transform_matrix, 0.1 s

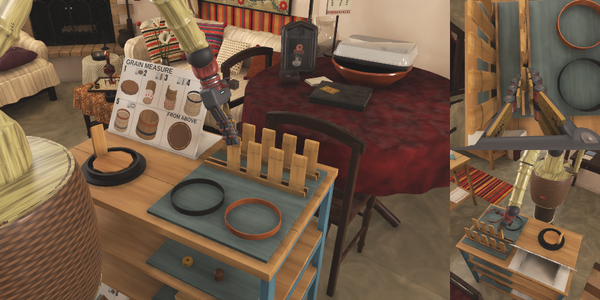R 686 -164 139, 1 -41 -91, -100 -2 0, 9. Base. Camera -274 -741 766, 72 46 -51, 53 -85 -1
matrix: 0.016 -1.000 0.008 0.686 -0.913 -0.018 -0.408 -0.164 0.408 0.000 -0.913 0.139; gripper: 0.009
base: 0.000 0.000 0.000

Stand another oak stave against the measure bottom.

matrix: -0.012 -1.000 0.006 0.681 -0.912 0.008 -0.411 -0.155 0.411 -0.011 -0.912 0.172; gripper: 0.000
